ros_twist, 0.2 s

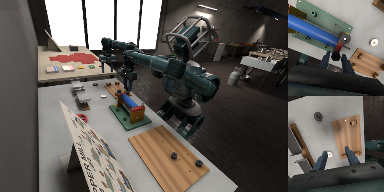R 427 -381 160, 0 -1 -100, -100 1 0, 55. L 397 -106 133, 0 0 -100, 21 -98 0, 36. Base. Camera 790 593 522, -53 -70 -48, -82 56 11

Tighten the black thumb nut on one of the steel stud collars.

right_twist: {linear: {x: 0.000, y: 0.000, z: 0.000}, angular: {x: 0.00, y: 0.00, z: 0.00}}
right_gripper: {position: 0.055}
left_twist: {linear: {x: 0.001, y: -0.002, z: -0.001}, angular: {x: -0.03, y: 0.03, z: 2.27}}
left_gripper: {position: 0.036}
cmd_vel: {linear: {x: 0.000, y: 0.000}, angular: {z: 0.00}}
